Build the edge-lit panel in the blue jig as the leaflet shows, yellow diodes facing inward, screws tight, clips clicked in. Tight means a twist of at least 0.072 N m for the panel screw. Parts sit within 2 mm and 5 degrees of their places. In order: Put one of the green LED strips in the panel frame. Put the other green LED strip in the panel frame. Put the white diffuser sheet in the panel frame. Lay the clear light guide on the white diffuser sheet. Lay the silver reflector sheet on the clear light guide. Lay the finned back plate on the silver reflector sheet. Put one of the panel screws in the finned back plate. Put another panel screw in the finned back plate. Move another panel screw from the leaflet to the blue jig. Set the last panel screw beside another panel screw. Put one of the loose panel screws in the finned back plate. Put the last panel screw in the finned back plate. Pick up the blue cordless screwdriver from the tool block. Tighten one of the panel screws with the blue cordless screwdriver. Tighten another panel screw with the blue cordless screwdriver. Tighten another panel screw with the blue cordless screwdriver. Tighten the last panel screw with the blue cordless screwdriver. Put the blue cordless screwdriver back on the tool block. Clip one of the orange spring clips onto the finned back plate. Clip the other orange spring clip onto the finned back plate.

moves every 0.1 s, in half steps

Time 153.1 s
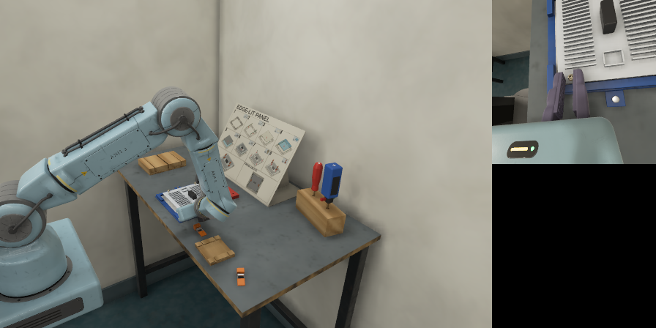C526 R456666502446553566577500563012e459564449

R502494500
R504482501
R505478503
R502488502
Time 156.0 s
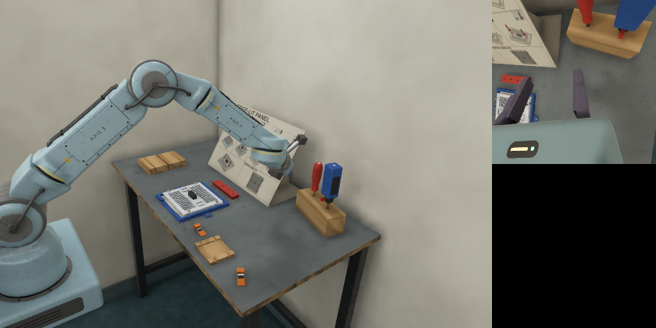C526 R539622491544567559575508435062e449547443

R576470479493538495500
R574470479495538495500
R569472478497536492500
R563474479496536490500
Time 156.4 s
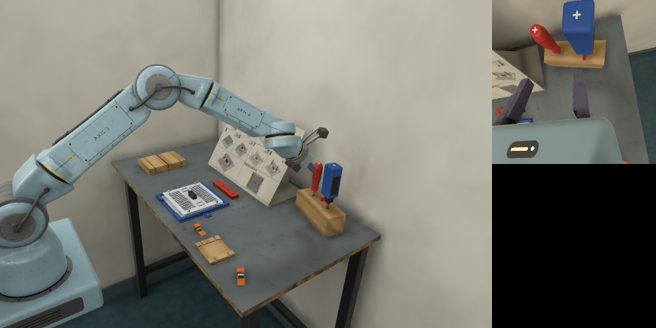C526 R555615486561567542554503416062e449552451

R552478483499532492500
R536484488499524492500
R521490490499516494500
hold
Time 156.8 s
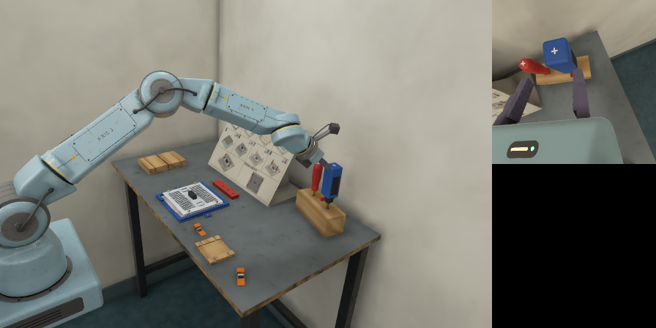C526 R563611483571564530538501407062e449557458

hold
R500502500
hold
R509516505
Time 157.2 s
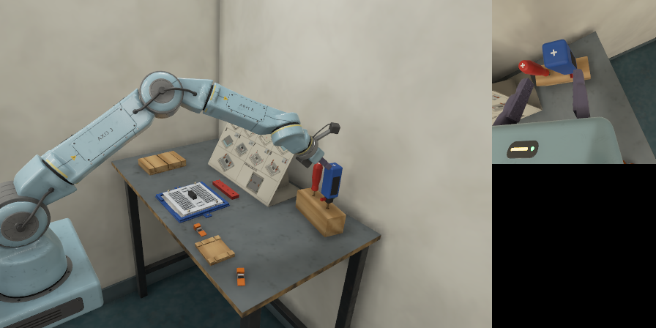C526 R563611483572563529537500407062e449557458

R524540510
R533554515
R533552515
R531542515500500498500
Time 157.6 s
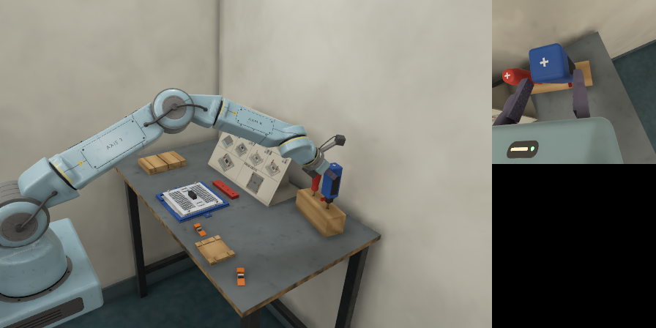C526 R569621486571564529537500407062e455568459

R531536517
R525526518
R515516516
R506508509
